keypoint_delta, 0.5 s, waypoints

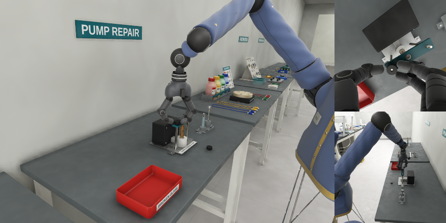R 52 338 885, 0 100 0, 94 1 35, 27, tips 0 -26 159, 15 24 160, -15 24 160. Camera 1289, 1 31 95, 100 -4 0

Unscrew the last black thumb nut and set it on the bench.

R500501503510500548493499454t500500499i500499500m500500500
